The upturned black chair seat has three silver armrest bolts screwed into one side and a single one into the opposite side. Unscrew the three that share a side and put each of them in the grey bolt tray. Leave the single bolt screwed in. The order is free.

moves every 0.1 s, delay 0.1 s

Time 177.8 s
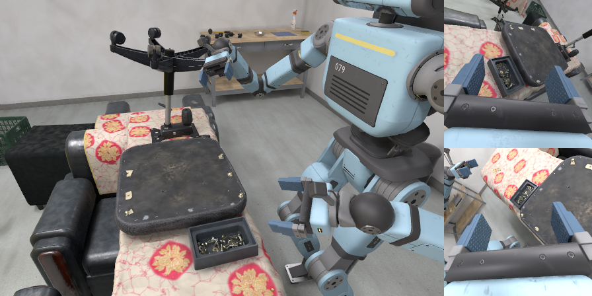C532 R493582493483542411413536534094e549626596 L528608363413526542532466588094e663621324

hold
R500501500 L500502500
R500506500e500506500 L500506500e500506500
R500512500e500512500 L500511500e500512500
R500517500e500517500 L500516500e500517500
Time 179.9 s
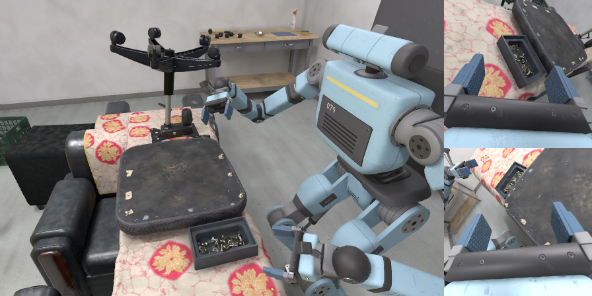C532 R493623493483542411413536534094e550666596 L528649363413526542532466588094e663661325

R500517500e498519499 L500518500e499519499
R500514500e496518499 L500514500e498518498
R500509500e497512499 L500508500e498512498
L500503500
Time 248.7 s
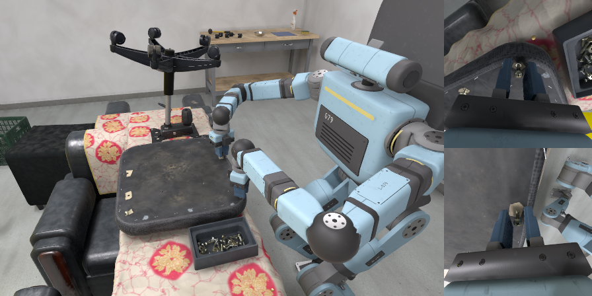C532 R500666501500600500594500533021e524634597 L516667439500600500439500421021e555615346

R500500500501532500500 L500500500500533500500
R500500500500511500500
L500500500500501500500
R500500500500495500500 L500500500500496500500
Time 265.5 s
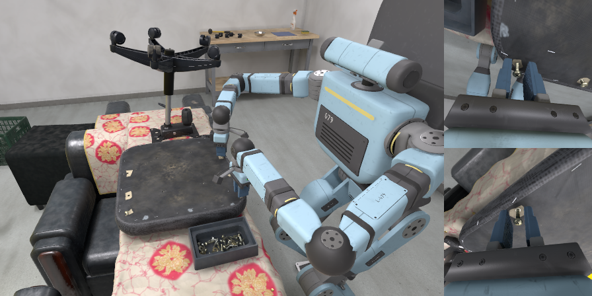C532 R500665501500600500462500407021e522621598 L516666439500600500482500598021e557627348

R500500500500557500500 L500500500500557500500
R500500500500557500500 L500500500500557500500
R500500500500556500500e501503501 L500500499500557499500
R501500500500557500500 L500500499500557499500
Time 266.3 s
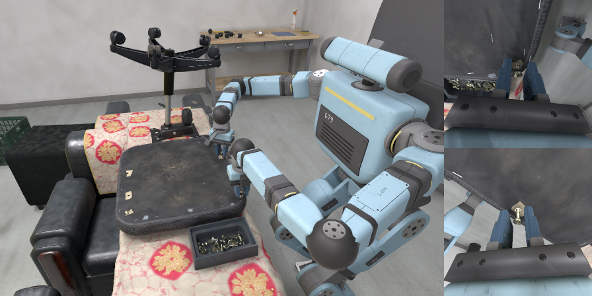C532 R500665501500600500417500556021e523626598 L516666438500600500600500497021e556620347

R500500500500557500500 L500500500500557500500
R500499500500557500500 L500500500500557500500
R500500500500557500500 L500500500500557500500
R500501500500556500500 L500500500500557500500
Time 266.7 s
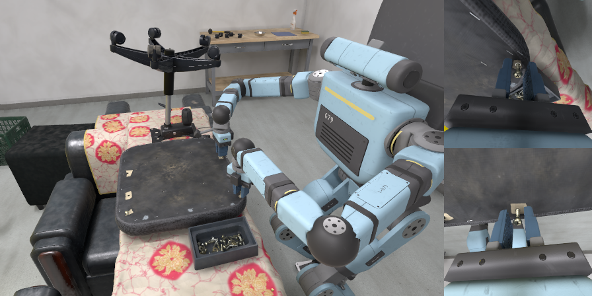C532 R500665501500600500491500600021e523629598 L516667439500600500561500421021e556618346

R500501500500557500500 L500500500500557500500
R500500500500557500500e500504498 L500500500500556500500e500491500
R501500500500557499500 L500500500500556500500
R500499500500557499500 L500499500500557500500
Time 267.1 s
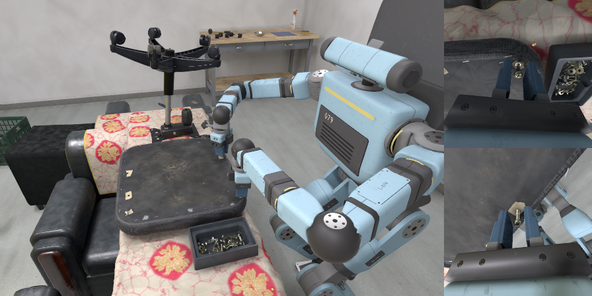C532 R500665501500600500571500570021e524631597 L516667439500600500478500402021e555614346

R500500500501557500500 L500500500500557500500
R500501500501553500479 L500500500500553500479
R500500500500532500500 L500500500499533500500
R500500500500510500500
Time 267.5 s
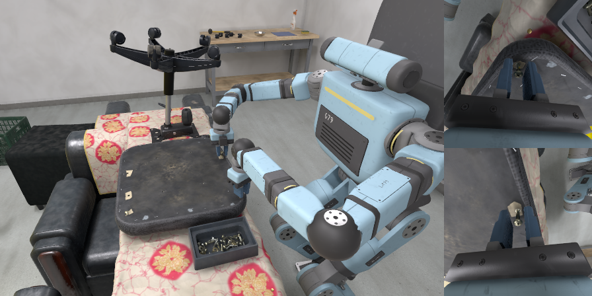C532 R500665501500600500600500506017e524635597 L516666438500600500419500441012e555613346

R500500500 L500500500500501500500
R500500500500496500500 L500500500500496500500
R500500500500475500500 L500500500500475500500
R500500500500453500500 L500500500500453500500
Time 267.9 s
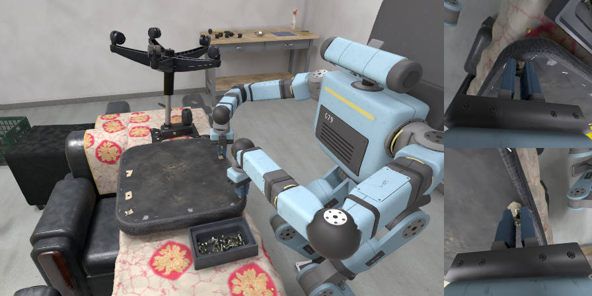C532 R500665501500600500598500521012e524634597 L516666438500600500429500429012e555613346

R500500500500444500500e498489503 L500500500500444500500
R500500500500442500500 L500500500500442500500
R500500500500442500500 L500500500500442500500
R500500500500442500500 L500500500500442500500
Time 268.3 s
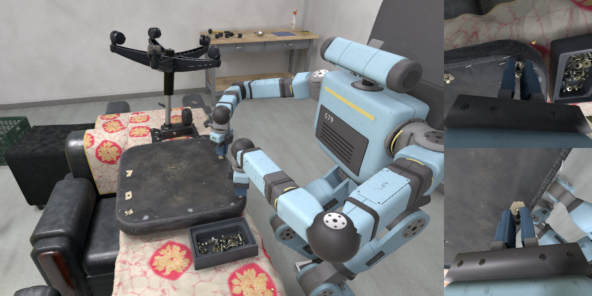C532 R500665501500600500545500589012e523630597 L516666438500600500510500400012e555616346

R500500500500443500500 L500500500500443500500e500503501
R500500500500443500500 L500500500500443500500
R500500500500442500500 L500500501500442500500
R500500500500442500500 L500500501500442500500
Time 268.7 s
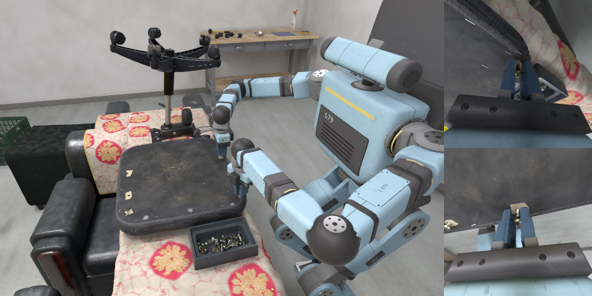C532 R500665501500600500459500591012e523627598 L516666438500600500584500446012e556618346

R500500500500442500500 L500500501500443500500
R500500501500442500500 L500500501500443500500
R500500501500443500500e499491502 L500500501500442500500
R500500501500443500500 L500500501500442500500
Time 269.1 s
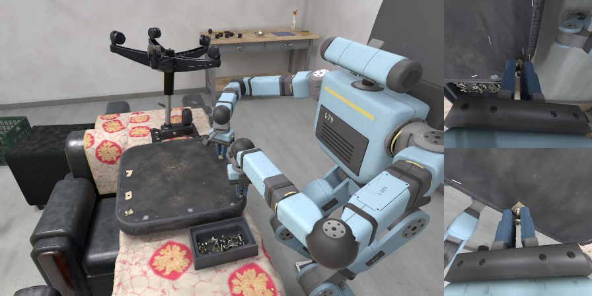C532 R500665501500600500403500525012e522625598 L516666438500600500595500531012e556621347

R500500501500442500500 L500500501500442500500e501504499
R500500501500442500500 L500500501500443500500
R500500501500442500500 L500500501500442500500
R500500501500443500500 L500500501500442500500
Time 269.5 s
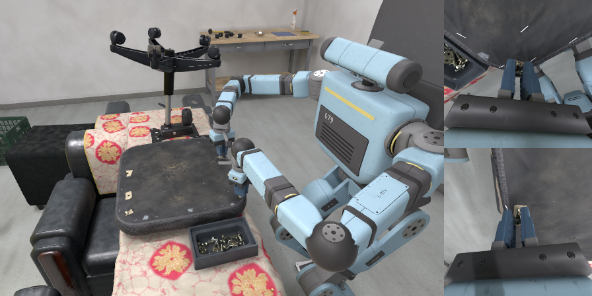C532 R500665501500600500421500439012e522622598 L516666438500600500535500594012e556624347

R500500500500443500500 L500500501500443500500
R500499500500442500500e499492501 L500499501500443500500
R500499500500442500500 L500499500500442500500
R500499500500443500500 L500499500500442500500
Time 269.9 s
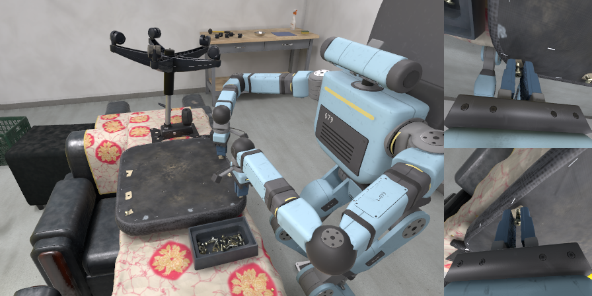C532 R500665501500600500497500400012e522620599 L516666438500600500449500586012e557628347

R500499500500442500500 L500499500500442500500
R500498500500442500500 L500498501500443500500
R500498500500443501500 L500498501500443500500
R500498500500447501500 L500498500500446501500
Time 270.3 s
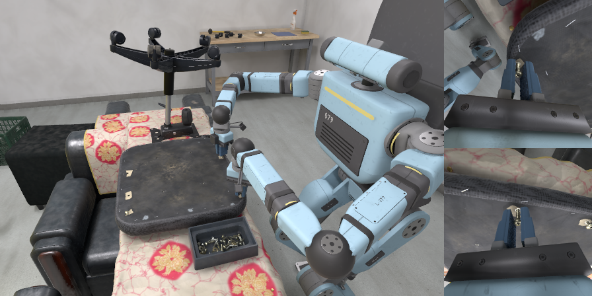C532 R500665501500600500576500435012e522618599 L516666438501600500401501514012e558633348

R500498500500467500500 L500498500500467501500
R500498500500489500500 L500498500500489500500
hold
hold
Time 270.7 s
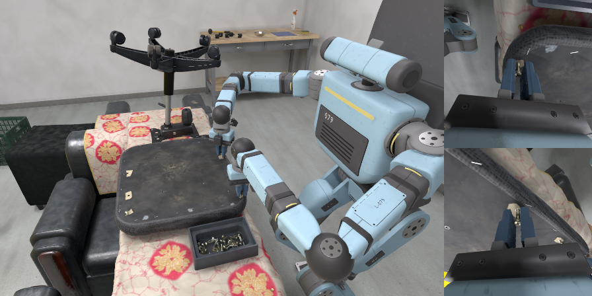C532 R500665501500600500592500460012e521618599 L516666438500600500401500484012e558634349

R500499500500504500510e499496499 L500499501500504500510
R500500500500511500500 L500500501500511500500
R500500500500529500500 L500500500500530500500
R500500500500548500500 L500501500500548500500
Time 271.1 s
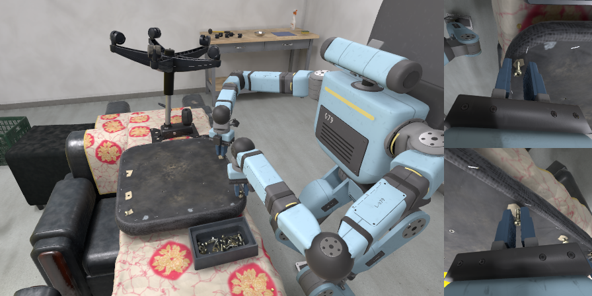C532 R500665501500600500580500440022e521618598 L516666439500600500400500507022e558633349

R500501500500556500500 L500501500500556500500e498487497
R500500500500557500500 L500500500500557500500
R500500500500557500500 L500499500500557500500
R500501500500557500500 L500500500500557500500
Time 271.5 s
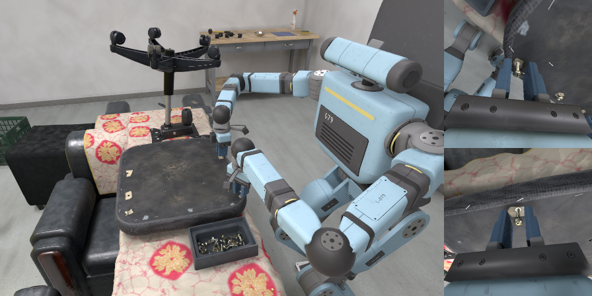C532 R500665501500600500505500400022e522620598 L516666439500600500442500581022e557628348

R500500500500557500500 L500500499500557500500
R500500500500557500500e500502499 L500500500500557500500
R500500500500557500500 L500500500500557500500
R500500500500557500500 L501500500500557499500
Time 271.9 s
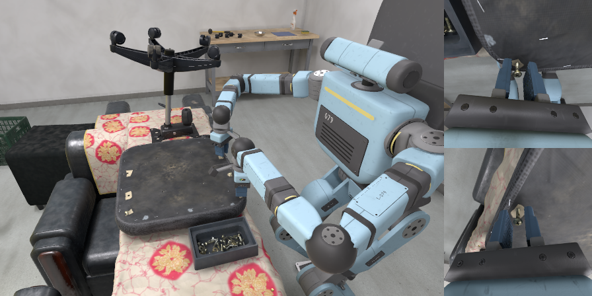C532 R500665501500600500426500433022e522622598 L516666439500600500526500597022e556624347

R500500500500557500500 L500500500500557499500
R500500500500557500500 L499500500500557500500
R501500500500557500500e501503501 L500500500500557500500
R500500500500557500500 L501500500500557500500
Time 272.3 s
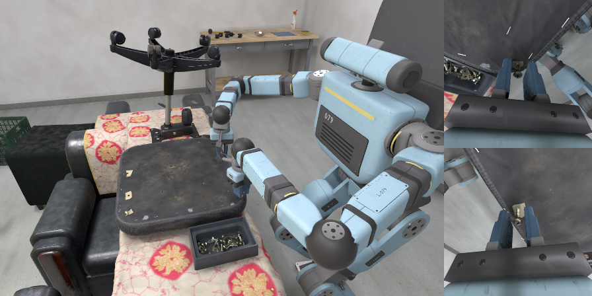C532 R500665501500600500401500515022e522624598 L516666439500600500591500541022e556621347

R500500500500557500500 L500499500501557500500
R500500500500557500500 L500500500500557500500
R500500500500556500500 L500500499500557500500
R500500500500556500500 L500500500500557499500
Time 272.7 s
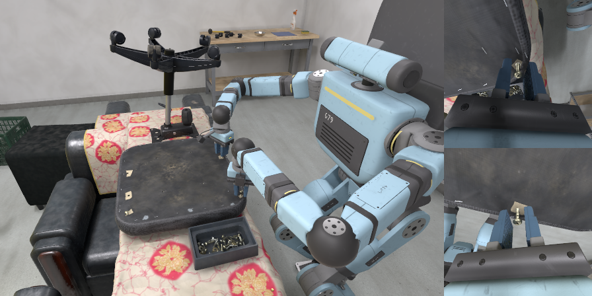C532 R500665501500600500448500586022e523627598 L516666439500600500589500455022e556618346

R500500500500557500500e500503498 L500500500500557500500
R500500500500557500500 L500500500500557500500
R500500500500557500500 L500500500500557500500
R500500499500557500500 L500500500500557500500
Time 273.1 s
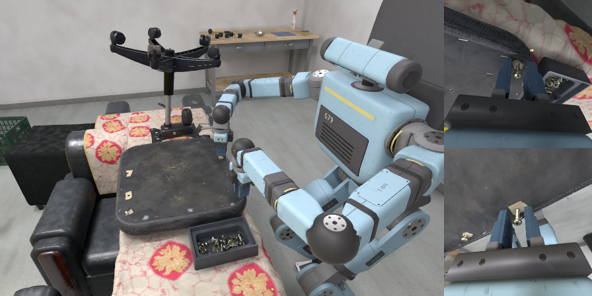C532 R500665501500600500534500594022e523630598 L516666439500600500522500402022e555616346

R500500500500557500500 L500500500500557500500
R500501500500557500500 L500500500500557500500
R500500500500557500500 L500500500500557500500
R500500500500553499478e501504499 L500500500500553500478
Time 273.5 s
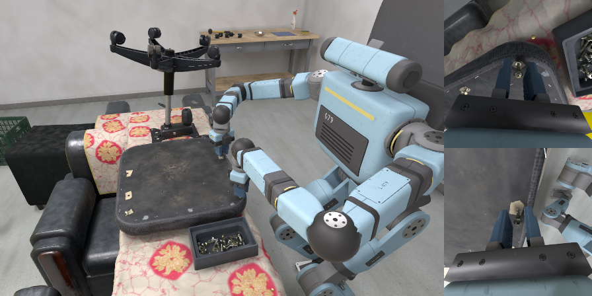C532 R500665501500600500594500533022e524634597 L516666439500600500438500422022e555614346

R500500500500533500500 L500500500500532500500
L500499500500510500500
hold
R500500500500496499500 L500500500500496500500
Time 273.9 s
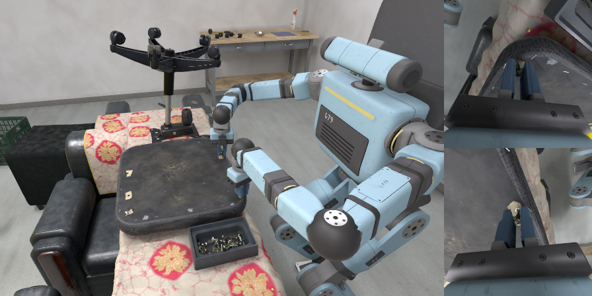C532 R500665501500600500600500505012e524634597 L516666438500600500418500442012e555613346

R500500500500475500500 L500499500500475500500
R500500500500453500500 L500499500499453500500e499499501
R500500500500444500500 L500499500500444500500
R500500500500443500500 L500499500500443500500
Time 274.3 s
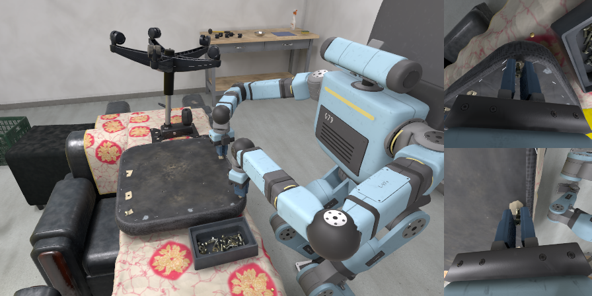C532 R500665501500600500580500561012e524632597 L516666438500600500466500406012e555614346

R500500500500442500500 L500499500500442500500
R500500500500442500500e498490501 L500499500500442500500
R500500500500442501500 L500499500500442500500
R500500500500442501500 L500499500500442500500
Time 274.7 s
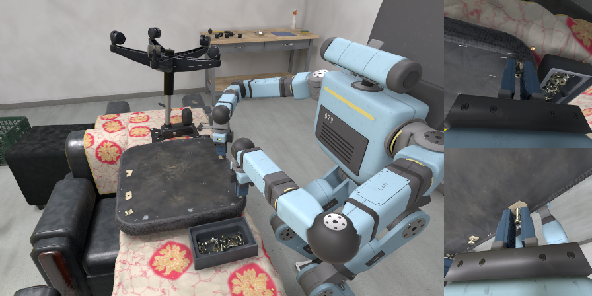C532 R500665501500600500502500600012e523628598 L516666438500600500552500415012e556616346

R500500500500443500500 L500499501500443500500
R500500500500443500500 L500499501500443500500
R500500501500442500500 L500499501500442500500
R500500501500442500500 L500499501500442500500
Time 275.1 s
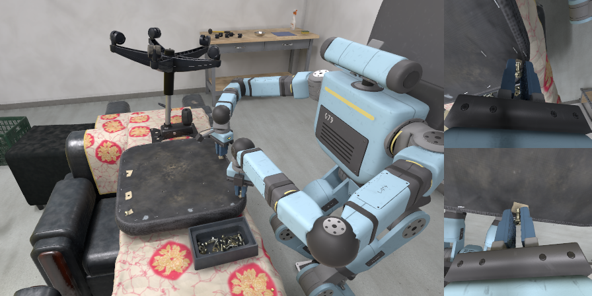C532 R500665501500600500423500564012e523626598 L516666438500600500599500487012e556619347

R500500500500442500500e499492502 L500499501500442500500
R500500500500442500500 L500499501500443500500
R500500501500442500500 L500499501500443500500e501504499
R500500501500443500500 L500499501500442500500
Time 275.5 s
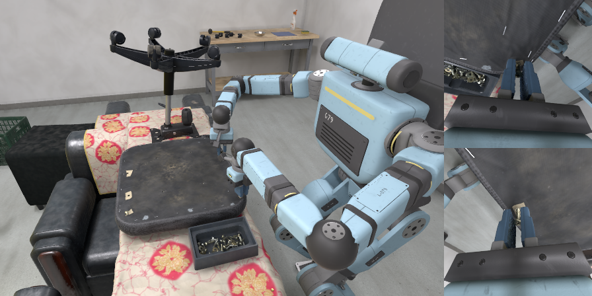C532 R500665501500600500402500480012e522623598 L516666438500600500572500569012e556622347

R500500501500443500500 L500499501500442500500
R500500500500442500500 L500499501500442500500
R500500500500442500500e499493501 L500499501500442501500
R500500500500443500500 L500499501500443501500
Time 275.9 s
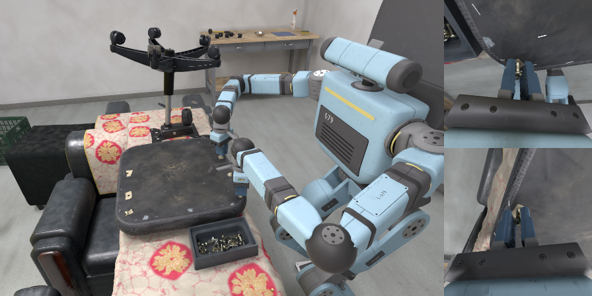C532 R500665501500600500454500411012e522621598 L516666438500600499491501600012e557626347

R500499500500442500500 L500499500501443500500
R500499500500442500500 L500498500501442500500
R500499500500443500500 L500498501500442500500
R500498500500443500500 L500498501500443500500
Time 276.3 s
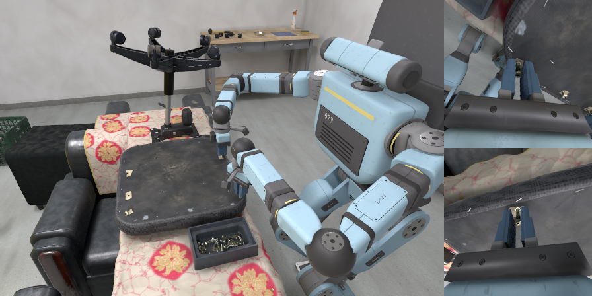C532 R500665501500600500541500409012e522619598 L516666438500600500416500555012e557630348

R500498500500442500500e499492501 L500498500500442500500e501506502
R500498500500446500500 L500497500500446500500
R500498500500467500500 L500497500500467500500
R500498500500489500500
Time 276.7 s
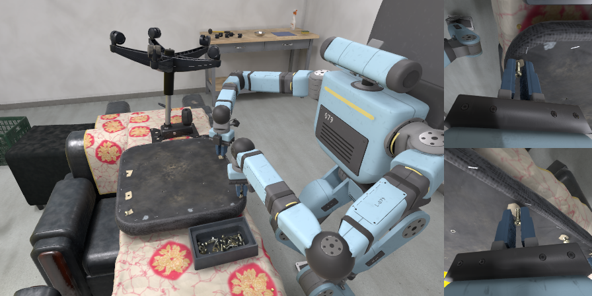C532 R500665501500600500591500459012e521617598 L516666438501600500401501485012e558633348

hold
hold
R500499500500504500510 L500499500500504501510
R500500500500511500500 L500499500500511501500
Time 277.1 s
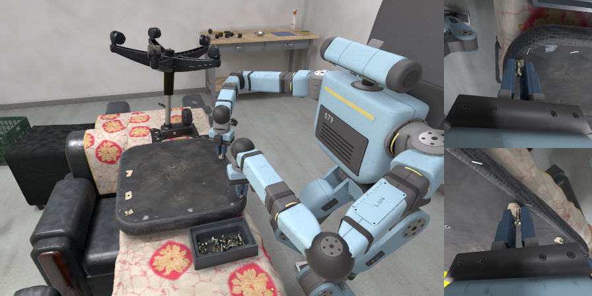C532 R500665501500600500591500458016e521617598 L516666438500600500401500487012e558633348

R500500500500530500500 L500500500500529500500
R500501500500548500500 L500501500500548499500
R500501500500556500500 L500501500500556500500
R500501500500557500500e500501500 L500500500500557500500
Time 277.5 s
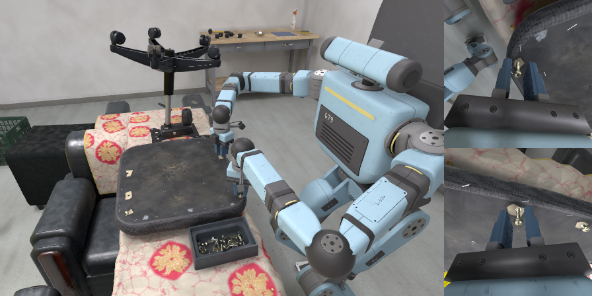C532 R500665501500600500548500412022e522619598 L516666438500600500413500548022e558630348

R501500500500557500500 L501500500500557500500
R500499500500557500500 L500500500500557500500
R500500500500557500500 L500500500500557500500
R500500500500557500500 L500500500500557500500
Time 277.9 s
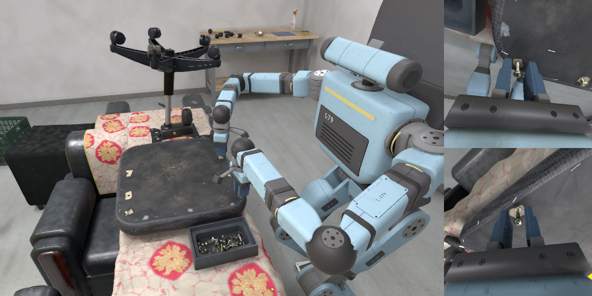C532 R500665501500600500462500407022e522620598 L516666439500600500482500598022e557626347

R500500500500557500500 L500499500500557500500
R500501500500557500500 L500500500500557500500
R500500500500557500500 L500500500500557500500
R500500500500557500500e500502499 L500500500500557500500
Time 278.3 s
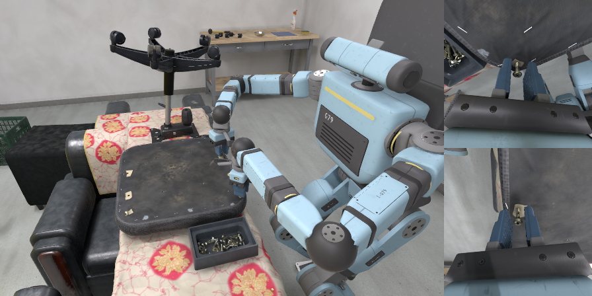C532 R500665501500600500404500471022e522623598 L516666439500600500565500576022e556623347

R500500500500557500500 L500500500500557500500
R500500500500557500500 L500500500500557500500
R500500500500557500500 L500499500500557500500
R500500500500557500500 L500500500500557499500
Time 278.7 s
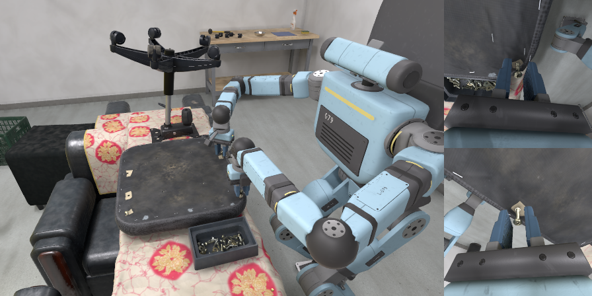C532 R500665501500600500417500556022e523625598 L516666439500600500600500498022e556620347

R500500500500557500500 L500500500500557499500e499490499
R500500500500556500500 L500500500500557500500
R500500500500556500500 L500500500500556500500
R501500500501557500500e500504498 L500500500500557500500
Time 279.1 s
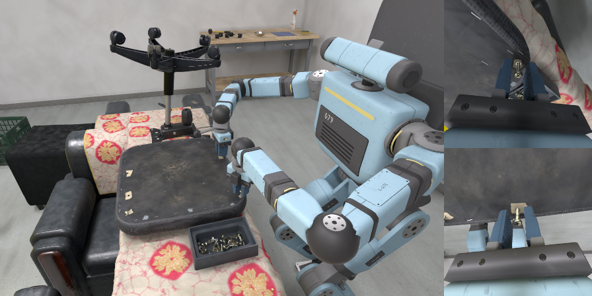C532 R500665501500600500490500599022e523629598 L516666439500600500562500421022e555616347

R500500500501557500500 L500500500500557500500
R500500500500557500500 L500500499500557499500
R500500500500557500500 L500500500500557499500
R500500500500557500500 L500500500500557500500
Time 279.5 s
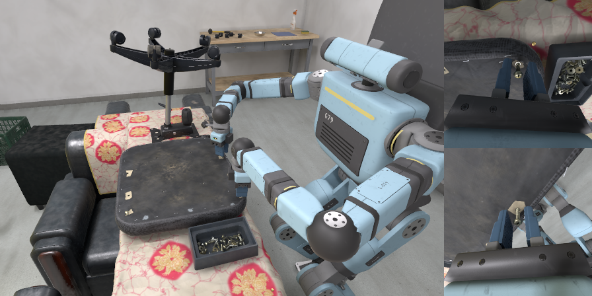C532 R500665501500600500571500571022e524631597 L516666439500600500478500402022e555614347

R500500500500557500500e501505499 L500500500500557500500
R500500500500553500478 L500499500500553500478
R500500500500533500500 L500500500500533500500
L500500500
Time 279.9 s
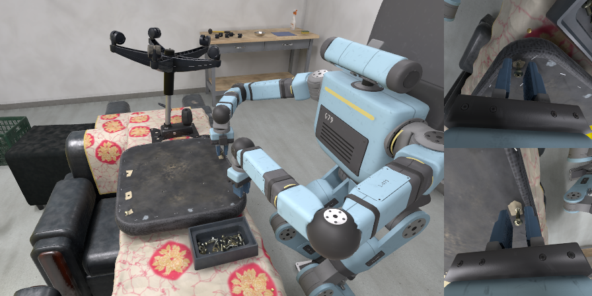C532 R500665501500600500600500506012e524634597 L516666439500600500419500442012e555613347

R500500500500501500500 L500500500500501500500
R500500500500496500500 L500500500500496500500
R500500500500475500500 L500500500500475500500
R500500500500453500500 L500500500500453500500
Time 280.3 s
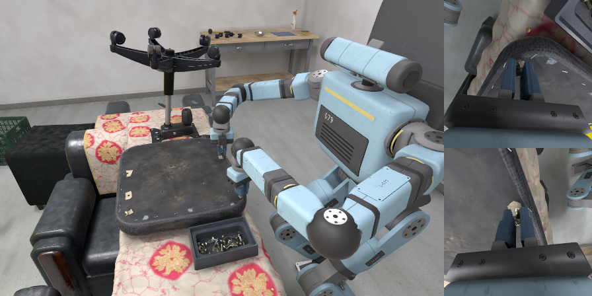C532 R500665501500600500598500521011e524633597 L516666439500600500429500430011e555613346

R500500500500444500500 L500500500500444500500
R500500500500442500500 L500500500500442500500
R500500500500442500500e498490502 L500500500500442500500e500502500
R500500500499443500500 L500500500500443500500
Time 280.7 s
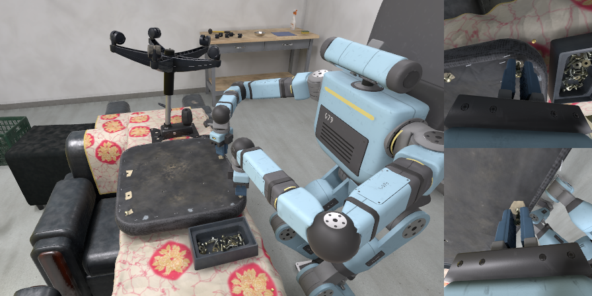C532 R500665501500600500545500589011e523630597 L516666438500600500510500400011e555615346

R500500500500443500500 L500500501500443500500
R500500500500442500500 L500500501500442500500
R500500500499442500500 L500500501500442500500
R500500500499442500500 L500500501500442500500
